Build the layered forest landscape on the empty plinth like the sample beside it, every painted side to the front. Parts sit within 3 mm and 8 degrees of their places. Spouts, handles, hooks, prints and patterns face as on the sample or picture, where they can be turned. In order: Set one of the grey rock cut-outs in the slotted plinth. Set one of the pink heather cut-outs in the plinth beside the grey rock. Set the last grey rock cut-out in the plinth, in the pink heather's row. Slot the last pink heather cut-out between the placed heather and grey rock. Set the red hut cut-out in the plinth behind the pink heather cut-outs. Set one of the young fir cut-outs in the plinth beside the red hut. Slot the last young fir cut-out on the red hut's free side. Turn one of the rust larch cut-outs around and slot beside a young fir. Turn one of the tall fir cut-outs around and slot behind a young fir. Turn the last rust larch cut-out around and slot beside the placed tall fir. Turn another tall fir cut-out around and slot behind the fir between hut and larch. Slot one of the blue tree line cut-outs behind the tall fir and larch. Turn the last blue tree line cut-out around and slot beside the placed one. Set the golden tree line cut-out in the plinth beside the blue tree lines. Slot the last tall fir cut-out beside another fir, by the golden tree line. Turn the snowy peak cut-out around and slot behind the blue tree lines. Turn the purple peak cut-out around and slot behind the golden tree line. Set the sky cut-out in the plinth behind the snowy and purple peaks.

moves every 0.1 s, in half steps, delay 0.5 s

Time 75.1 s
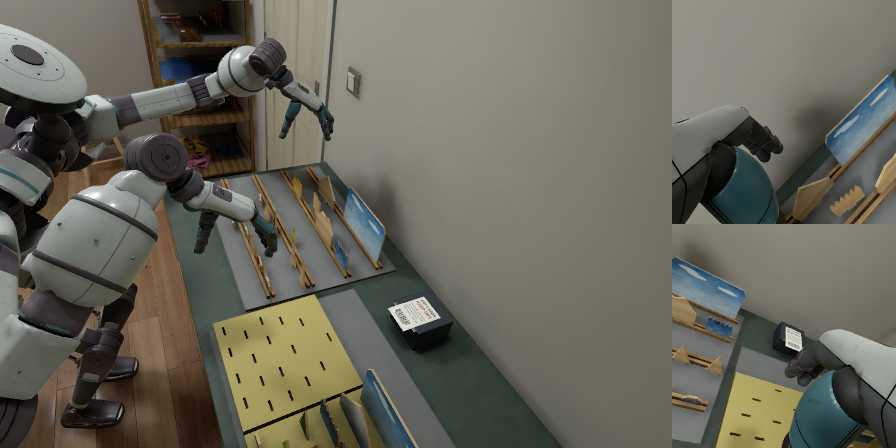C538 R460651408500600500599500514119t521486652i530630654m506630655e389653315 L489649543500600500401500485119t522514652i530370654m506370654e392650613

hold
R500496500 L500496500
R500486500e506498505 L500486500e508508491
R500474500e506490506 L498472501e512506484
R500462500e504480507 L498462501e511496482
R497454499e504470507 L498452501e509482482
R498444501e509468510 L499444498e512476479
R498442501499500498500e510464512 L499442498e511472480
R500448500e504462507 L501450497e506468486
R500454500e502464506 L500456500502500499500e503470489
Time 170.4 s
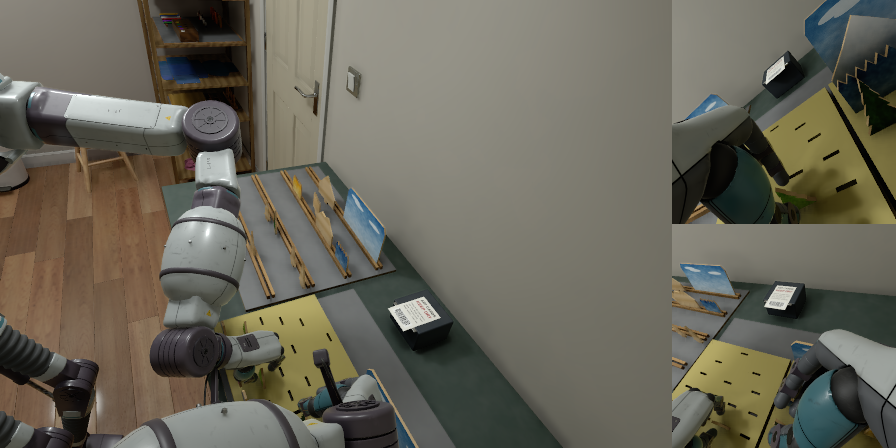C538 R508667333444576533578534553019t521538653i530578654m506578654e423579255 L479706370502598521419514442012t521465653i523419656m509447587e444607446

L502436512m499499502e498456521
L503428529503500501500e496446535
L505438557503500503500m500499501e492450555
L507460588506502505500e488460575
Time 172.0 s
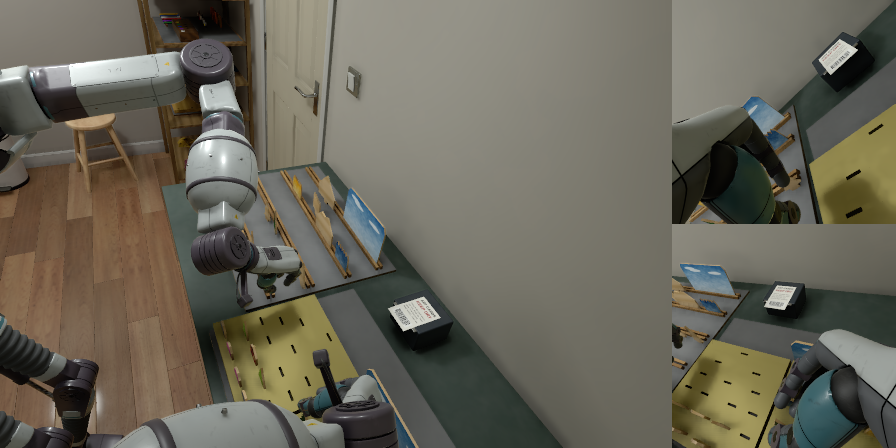C538 R508667333444576533578534553019t521538653i530578654m506578654e423579256 L483688418496595530417514446008t522462653i523422655m509446593e432588489

L507506582504502501500e456530560
L502520554504502501500e474532537
L504520526
L502516508
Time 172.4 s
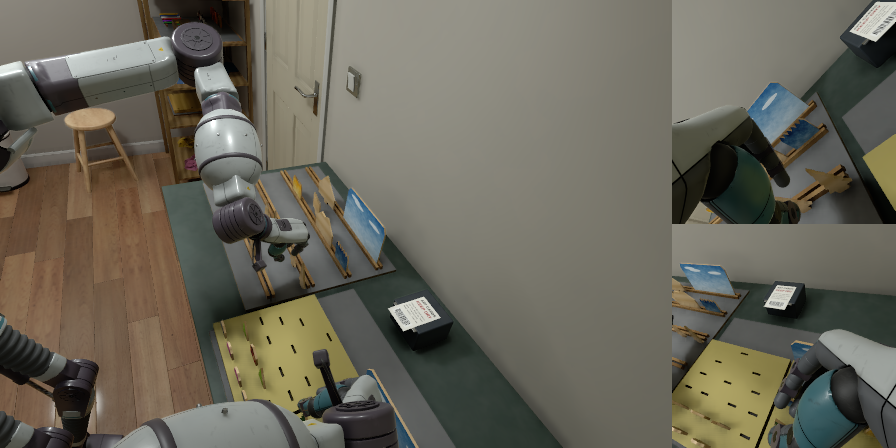C538 R508667333444576533578534553019t521538653i530578654m506578654e423579256 L485688449493593536415514449008t522462653i523422655m509446593e422584506

L502506499
hold
hold
hold
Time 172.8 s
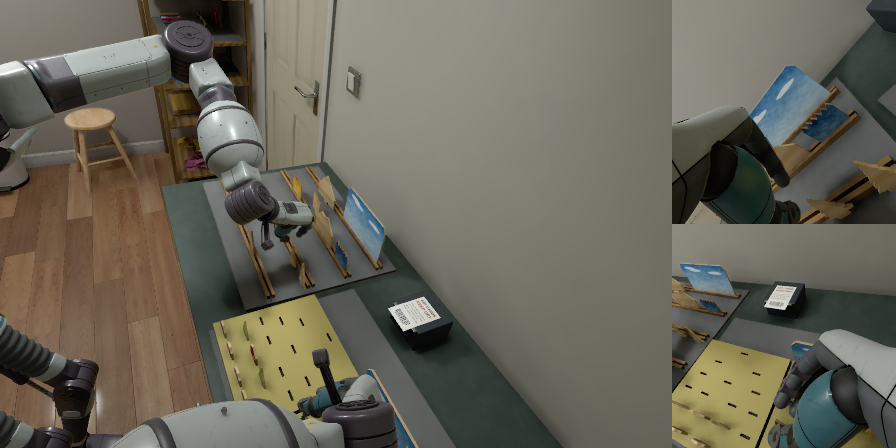C538 R508667333444576533578534553019t521538653i530578654m506578654e423579256 L486689466492592539414514450008t522462653i523422655m509446593e413588518

hold
L503518501501498502500
L504538501501496502500
L503554501
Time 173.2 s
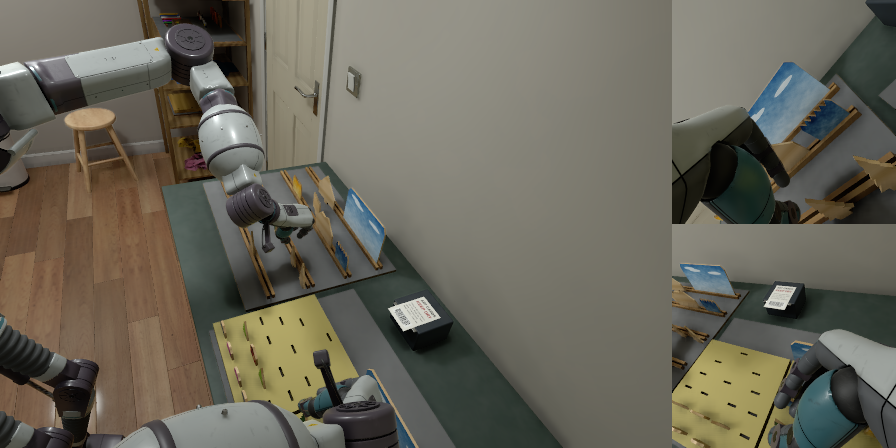C538 R508667333444576533578534553019t521538653i530578654m506578654e423579255 L487692468493591540414515451008t522462653i523422655m509446593e413589518

L503554501e512528490
L501542502e506526494
L500528500e502526499
L500514500e499520503
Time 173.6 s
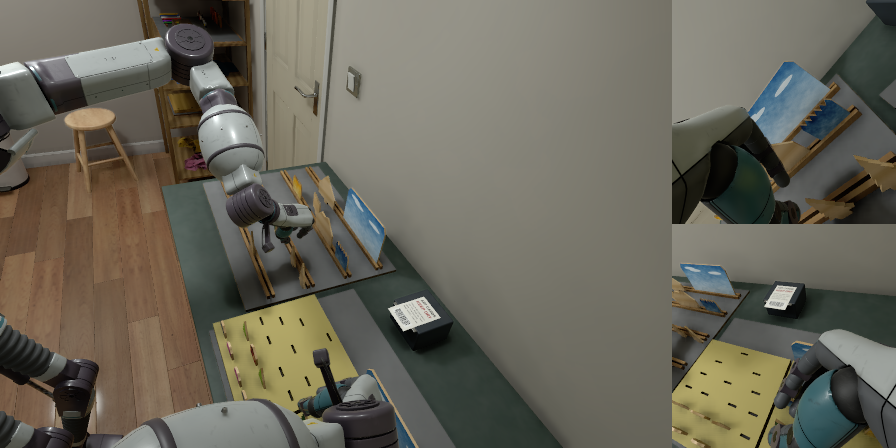C538 R508667333444576533578534553019t521538653i530578654m506578654e423579256 L487693469492591540414515450008t522462653i523422655m509446593e413590518

hold
hold
hold
hold
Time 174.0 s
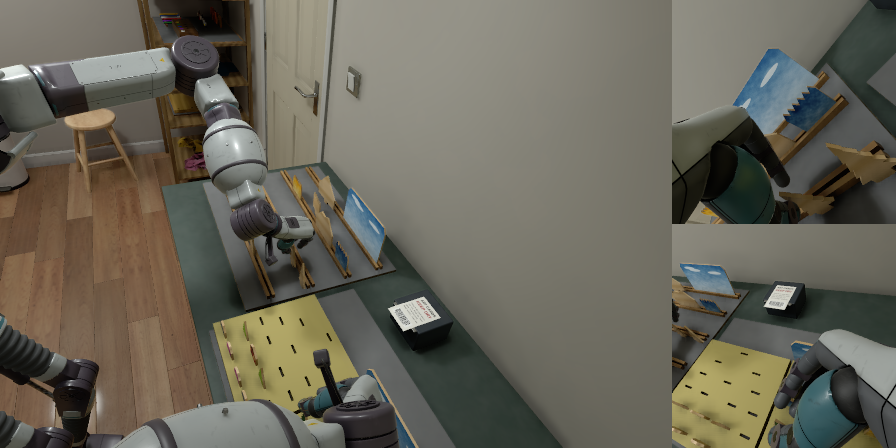C538 R508667333444576533577535553019t521538653i530578654m506578654e423579255 L487703469491591540415514449008t522462653i523422655m509446593e416596516

Lt500497500i501503500
Lt500496500i501505500
Lt500496500
Lt500496500i500505500
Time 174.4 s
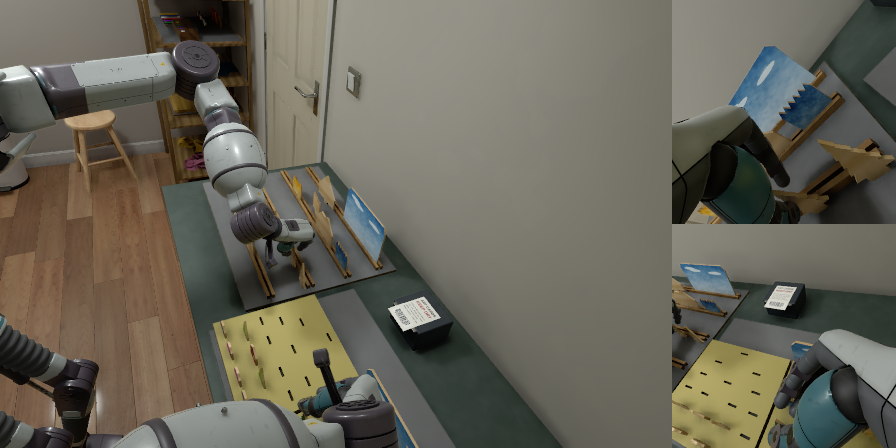C538 R508667333444576533578534553019t521538653i530578654m506578654e423579256 L488705469491591540415515449008t522462653i523422655m509446593e416598516

Lt499496500i500504500
Lt499496500i500505500
Lt500496500i501505500
Lt500496500i500505500
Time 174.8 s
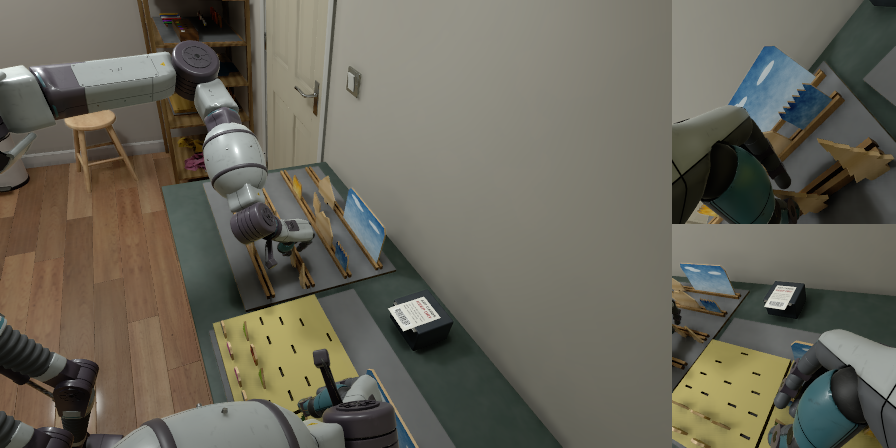C538 R508667333444576533578534553019t521538653i530578654m506578654e423579256 L487705469491591540415515449003t522459653i524425655m509446593e416598516

Lt500499500i500501500
Lt501496498i501504498m500500498
Lt501493497i501508497m500501496
Lt501491497i501509497
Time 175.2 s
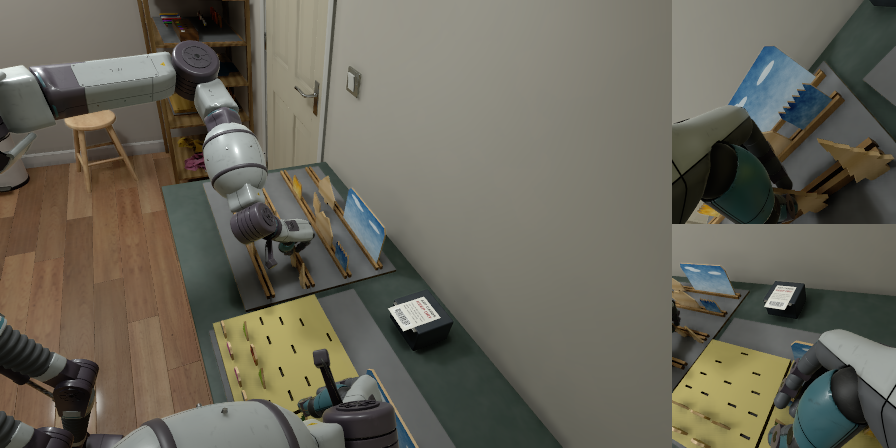C538 R508667333444576533578534553019t521538653i530578654m506578654e423579256 L487705469491591540415515449000t521455653i524430655m509446593e416598516

L500496500m500500496
L500490500m500500496
L499470498m500500496
L499446496498502501500m500500496
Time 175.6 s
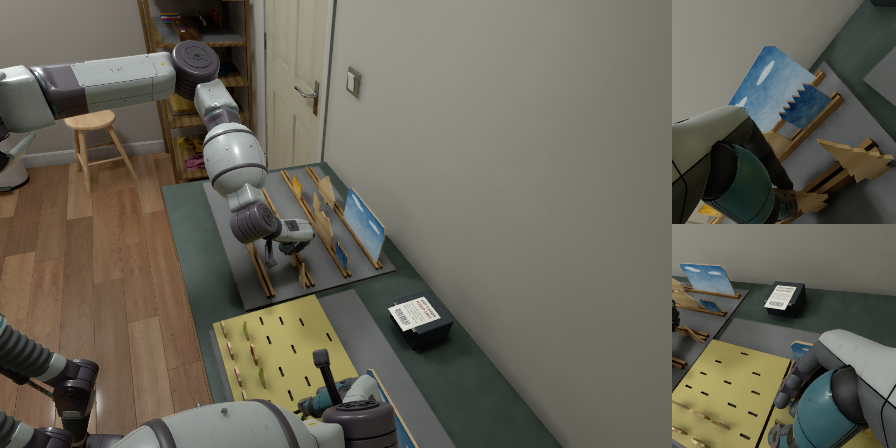C538 R508667333444576533578534553019t521538653i530578654m506578654e423579256 L487705469491591540415515449000t521454653i525432655m509446592e416598516

L499428484495510506500e482454516
L500428466492522513500m500500496e481448514
L501442443490536522500e489452505
L498466421489550531500m500500497e500466494
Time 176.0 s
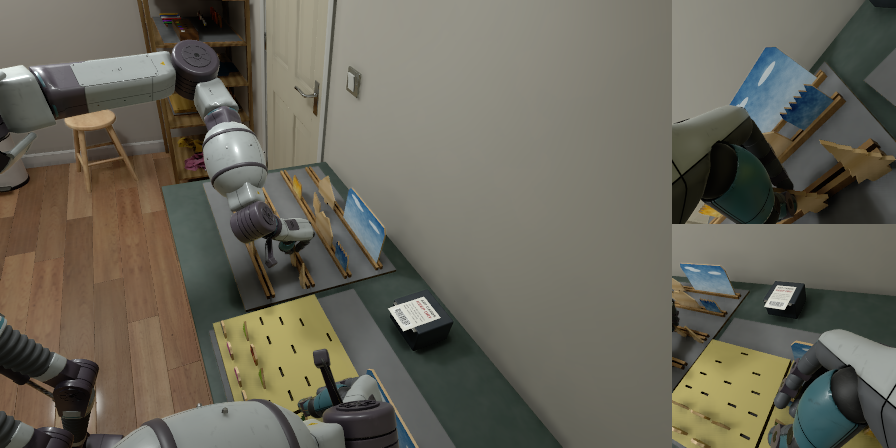C538 R508667333444576533577534553019t521538653i530578654m506578654e423579256 L487704469491591540415514449000t521453653i525433655m509446587e415598516

L500488406492560534500m500499498e513476481
L501494397494564533500e521480473
L499500396499568530500m500498498e529488464
L496500394501572525500e531484457
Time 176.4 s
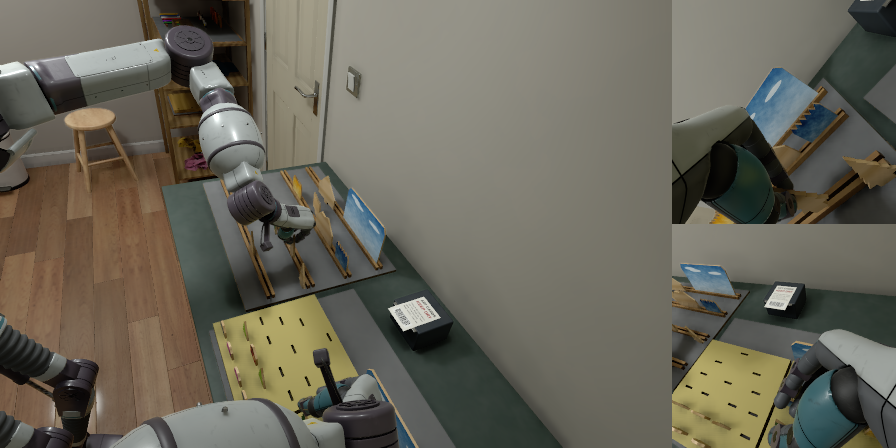C538 R508666333444576533578534553019t521538653i530578654m506578654e423578256 L487690464490592538410508458000t521453653i525433655m509446582e412590519

L494502393504574520500e532486454
L494498393505574515500e531486453
L490504394504576511500e529494458
L493502397502580506500e524492461
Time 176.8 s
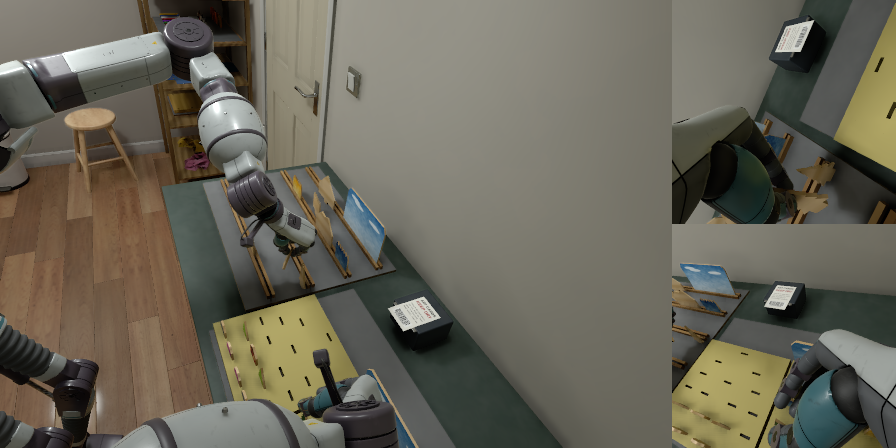C538 R508667333444576533577535553019t521538653i530578654m506578654e423579256 L487687445485591539401484498000t521453653i525433655m509445580e415585516

L491502398499582503500
L490500400496582499500
L488502401493584498500e514502477
L489502405489586497500e510500484
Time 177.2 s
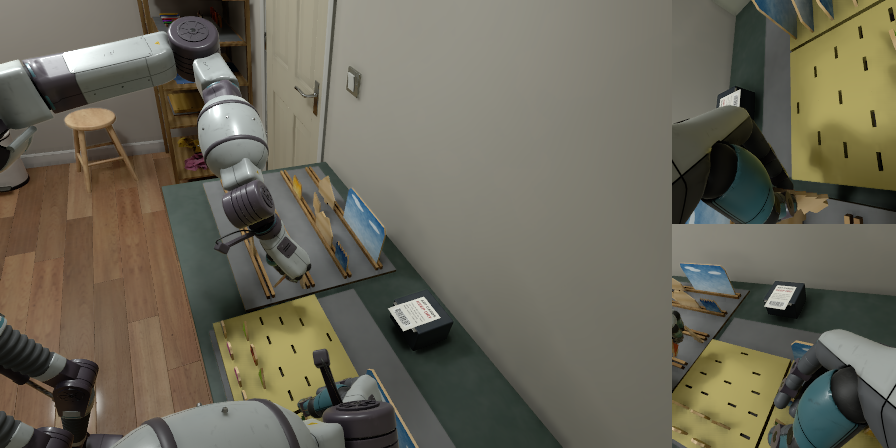C538 R508667333444576533577535553019t521538653i530578654m506578654e423578256 L486687424496587548416471546000t521453653i525433655m509444578e421582506

L492500413485582500500e510488478
L494502428484570503500e509496482
L500498439482560502500e508518491
L500504446482556503500e506572513
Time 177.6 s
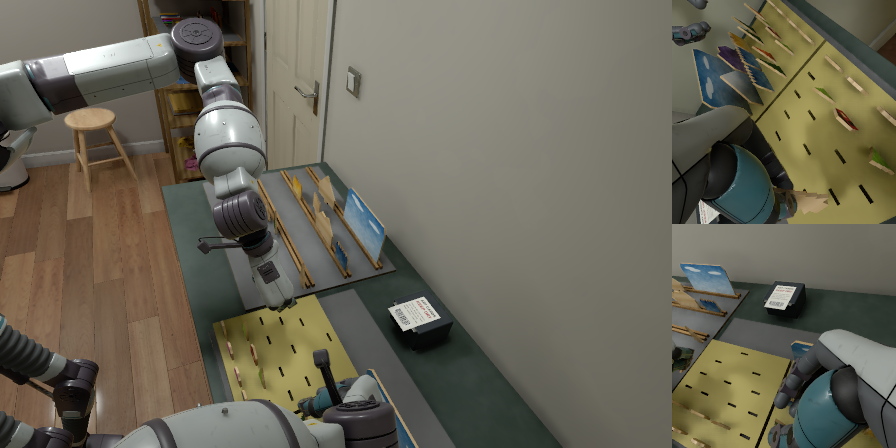C538 R508667333444576533577534553019t521538653i530578654m506578654e423579256 L485687403522587543454470584000t521453653i525433655m509444578e426580499

L501500449483554505500e503620524
L500504454482552508500e505634515
L502504453482550508500
L504502446482556510500
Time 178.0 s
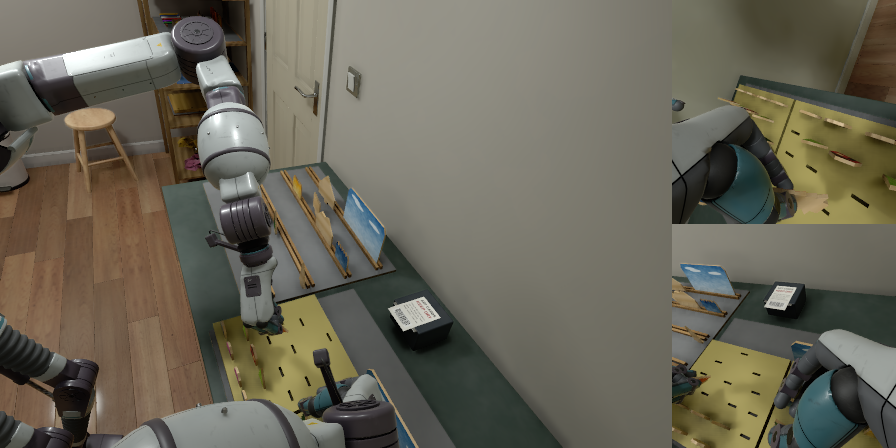C538 R508667333444576533578534553019t521538653i530578654m506578654e423579256 L484687386539590519504478598000t521453653i525433655m509444578e428579494

L504502438479566515500
L505506436479568519500e528600414
L504512444481558519500e528574408
L504520459488542514500e522550418
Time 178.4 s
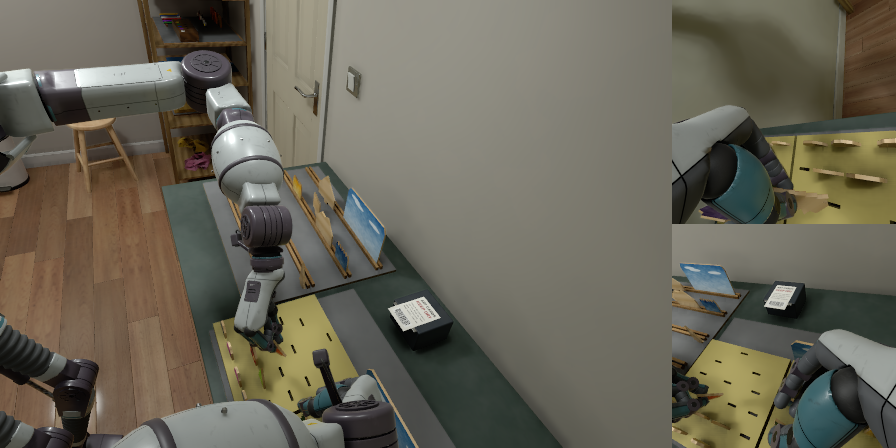C538 R508667333444576533578534553019t521538653i530578654m506578654e423579255 L484687374538592493540491591000t521453653i525433655m509444578e429597497

L502536479494522508500e512538446
L501542489499510503500e503528470
L500534500500502500500e499518490
L498522501e499510496
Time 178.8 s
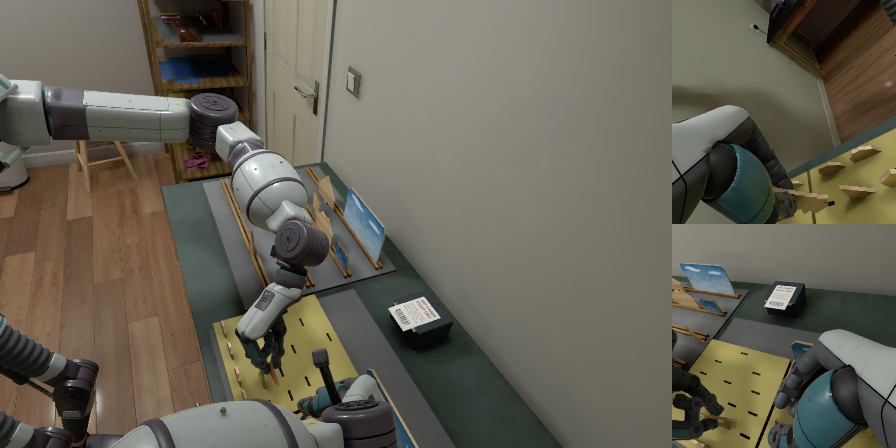C538 R508667333444576533578534553019t521538653i530578654m506578654e423579255 L484687361519592466575508566000t521453653i525433655m509444578e433619486

L501510502
hold
hold
hold
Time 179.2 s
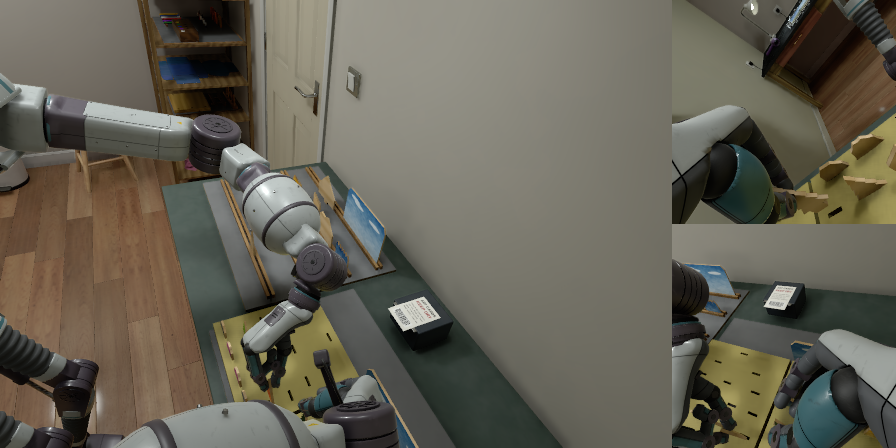C538 R508667333444576533578534553019t521538653i530578654m506578654e423579256 L484694357509591460584515553000t521453653i525433655m509444578e436627474

L503508501497500503500
L506516500495498504500
L504520501
L504512501498500501500
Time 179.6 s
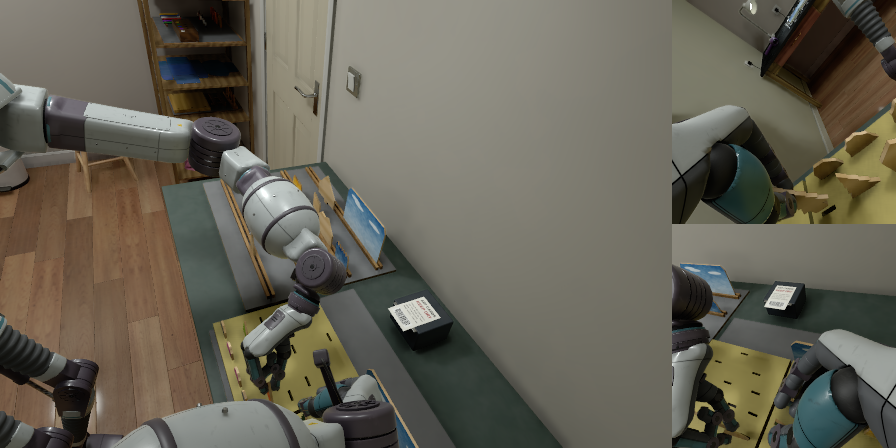C538 R508667333444576533578534553019t521538653i530578654m506578654e423579256 L484696357509591460583515553000t521453653i525433655m509444578e436629474

L502510499
L500514500
L497516499
L500518500
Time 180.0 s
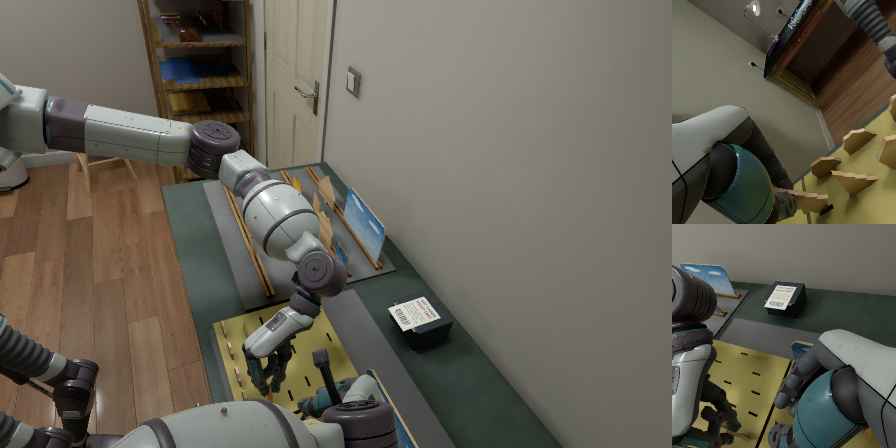C538 R508667333444576533578534553019t521538653i530578654m506578654e423579256 L484698357508591458583518553000t521453653i525433655m509444578e435631473

L500512500
hold
hold
hold
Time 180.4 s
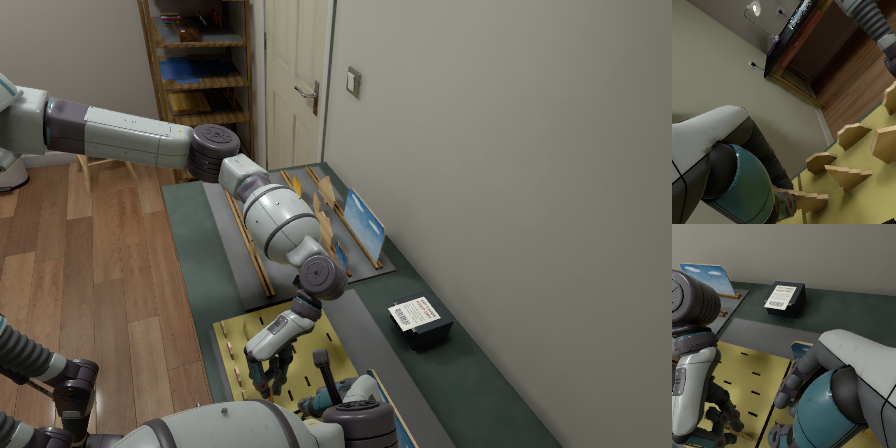C538 R508667333444576533578534553019t521538653i530578654m506578654e423579256 L485701357507590458583518553000t521453653i525433655m509444578e435633473

Lt501496499i501504498
Lt501500500i500501500
Lt500501500i500499500
hold
Lt500501500i500499500
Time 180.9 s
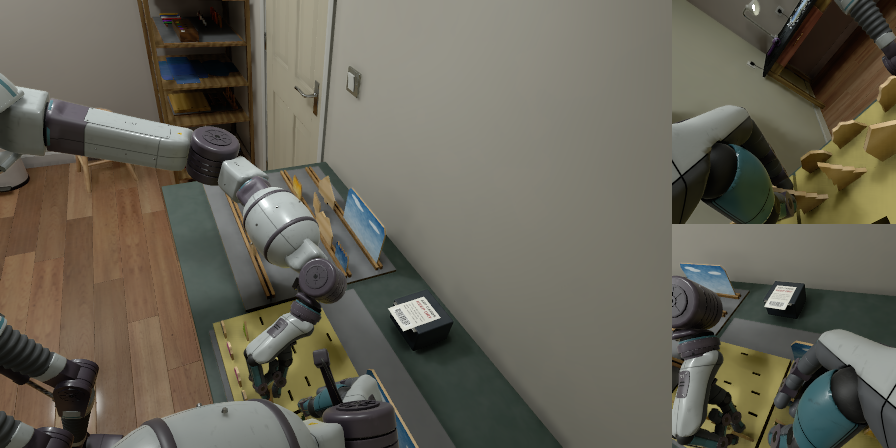C538 R508667333444576533578534553019t521538653i530578654m506578654e423579256 L485702357507590458583518553000t521453653i525433655m509444578e434634472

Lt500501500i500499500
Lt500505500i499495500m500500501
Lt500508500i499491500m500500502
Lm500502508
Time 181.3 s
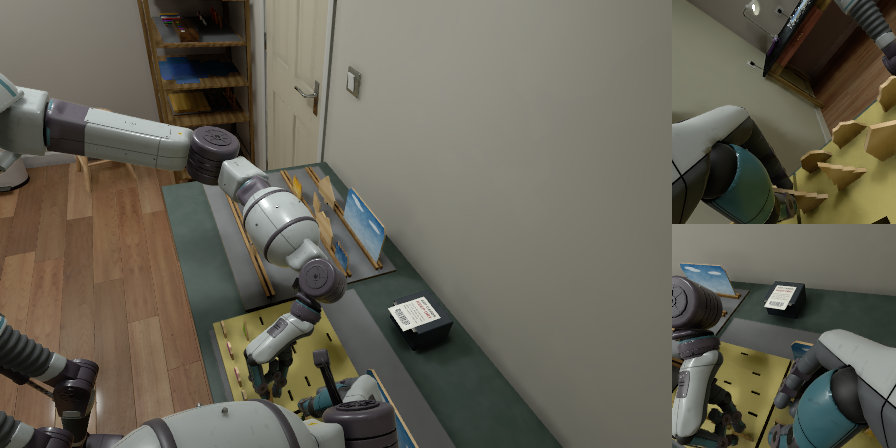C538 R508667333444576533578534553019t521538653i530578654m506578654e423579256 L485702357507590458583518553000t521455653i525431655m509444578e434634472

Lt500503500m500502510
Lm500500506
Lm500499505
L500496500m500500503
L500490500m500500503
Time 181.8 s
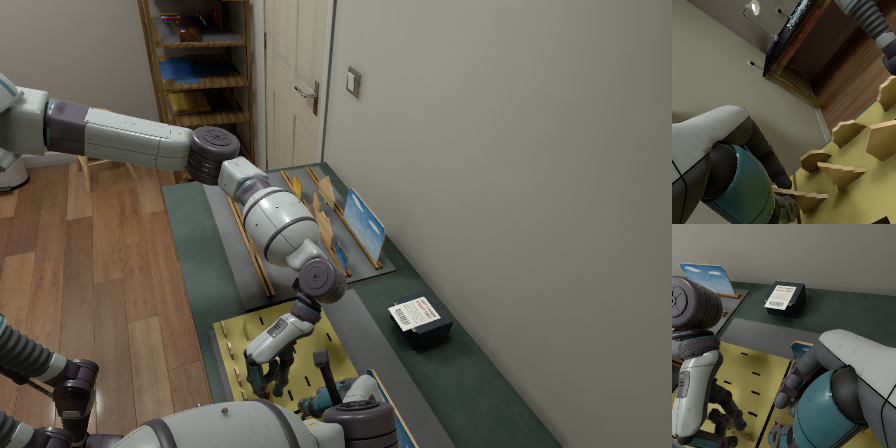C538 R508667333444576533578534553019t521538653i530578654m506578654e423579256 L485702357507590458583518553001t521458653i524428655m509444579e434634472

L501472502m500500502e504480505
L501450502500498500500m500500502e506468513
L500432513500492500500e499460532
L499432530501480502500e489462558
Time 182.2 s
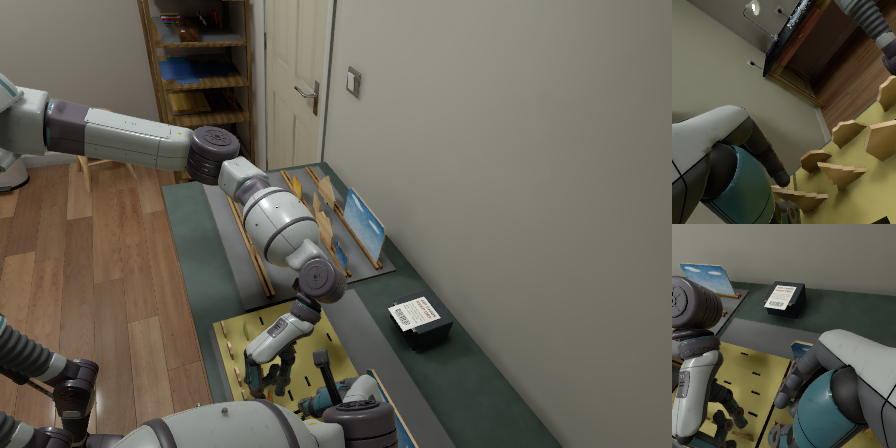C538 R508667333444576533578534553019t521538653i530578654m506578654e423579256 L485702357507590458583518553009t521462653i524422655m509445588e434634472

L501442556500464500500e473462594
L498466582500448500500e451470626
L497486604500436500500e432470643
L495494613500426500500e419458645
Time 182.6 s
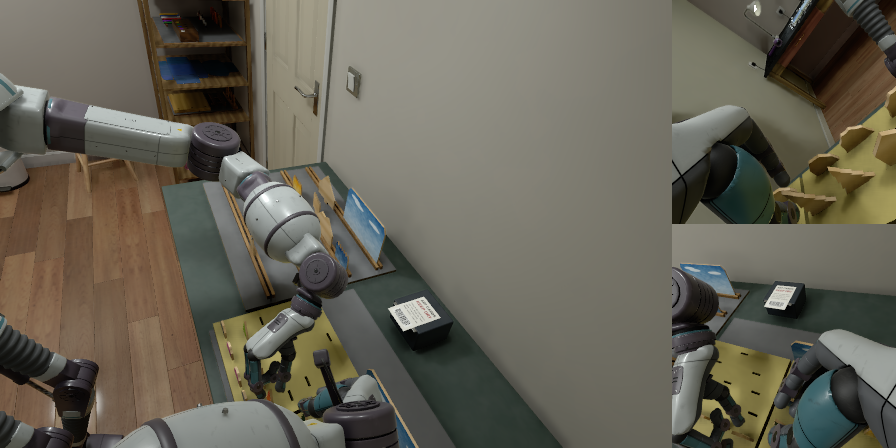C538 R508667333444576533578534553019t521538653i530578654m506578654e423578256 L485697357508590458583518554008t521462653i524422655m509445592e435631474

L493498611499424498500e419440630
L488502602499428498500e426426607
L490498589497436499500e439408580
L491500566498452501500
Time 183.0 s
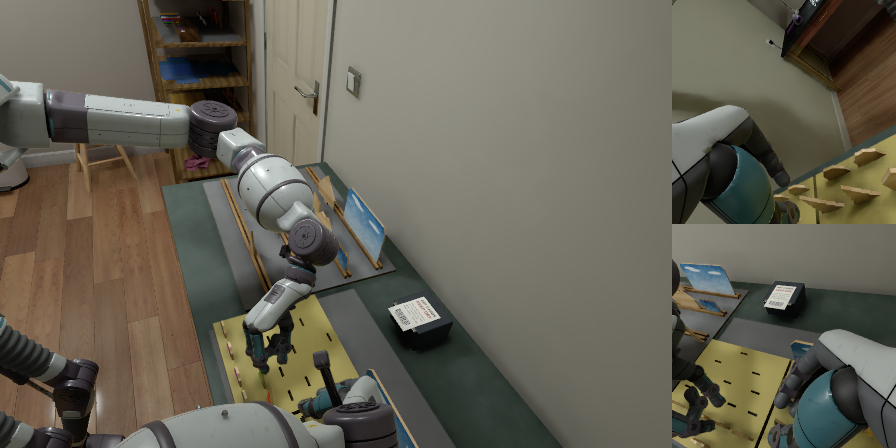C538 R508667333444576533577535553019t521538653i530578654m506578654e423579256 L485686367517591462568517571008t521462653i524422655m509445593e430623491

L494500548500466500500
L495502537501472502500
L495500537501474502500e485444511
L492500534501474502500e477490522
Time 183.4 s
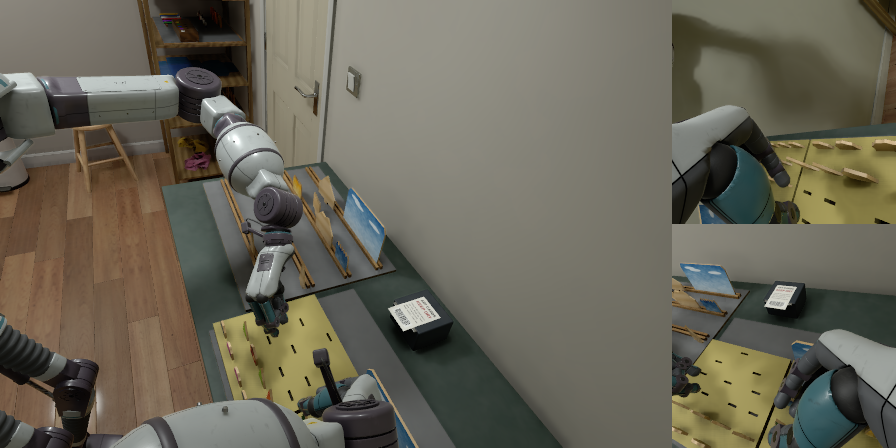C538 R508667333444576533577534553019t521538653i530578654m506578654e423579256 L485685390534591476524516596008t521462653i524422655m509445593e415611517

L491500538500472500500
L489502552500462500500
L491500564502452499500
L487500573502446499500
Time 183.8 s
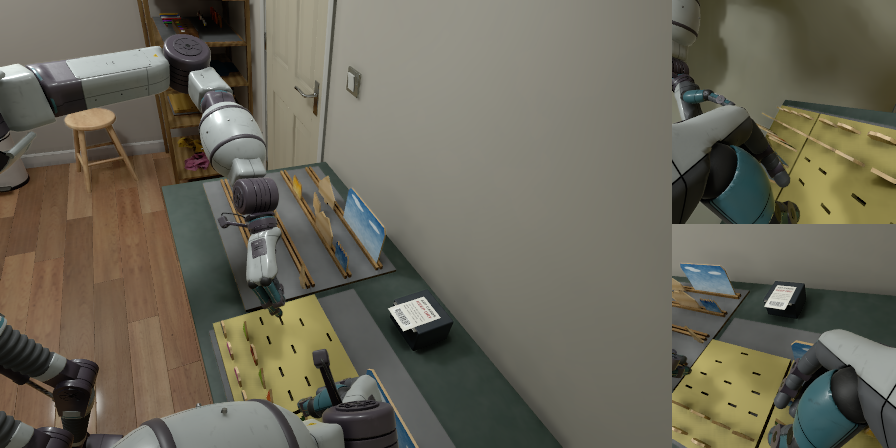C538 R508667333444576533578534553019t521538653i530578654m506578654e423579256 L484685401540591486496517598008t521462653i524422655m509445593e409595523

L482498583502436499500
L477498593502426499500e438556536
L474498598501420497500e450542526
L470500599501420497500e462530518
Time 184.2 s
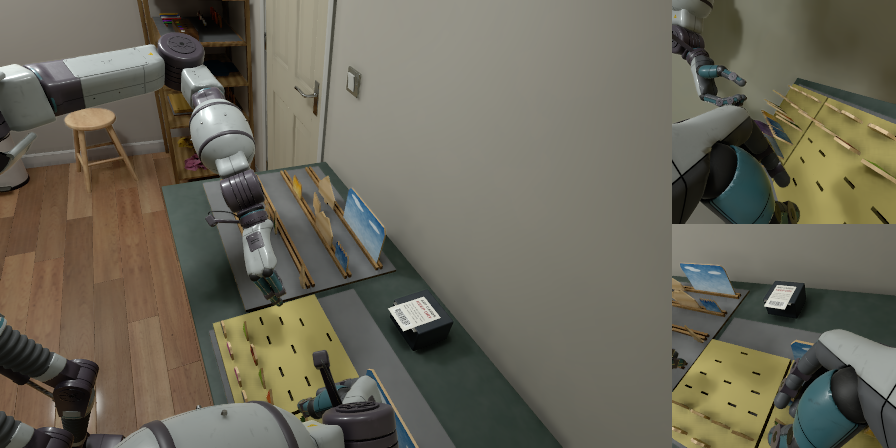C538 R508667333444576533578534553019t521538653i530578654m506578654e423579255 L482685410541591494476517596008t521462653i524422655m509445593e401600530

L468502598502420499500e476524510
L465502597503420501500e490518503
L463502595503420501500e499516498
L458502595503420503500e505514494
